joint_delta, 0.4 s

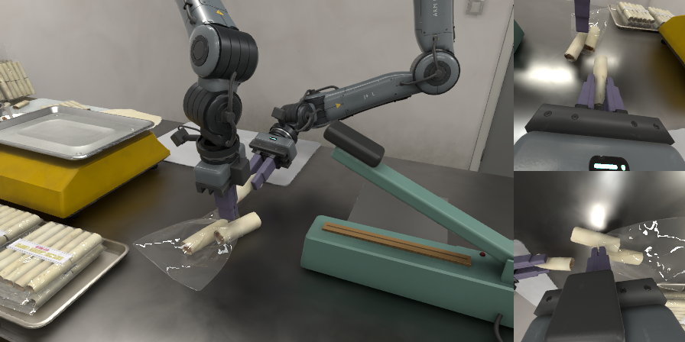R joints 76 -8 -125 42 -62 24 63, 511 -21 60, -19 2 -98, 97 -11 -20, 2. L joints 7 19 -87 92 59 -27 -159, 355 -29 44, 85 -27 -45, -31 -95 0, 20. Torso joints 617. Base. Camera 1076 210 433, -86 -27 -43, -30 95 1

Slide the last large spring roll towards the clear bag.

R498482491472495521494498 L497403501399527502499498 B500500500
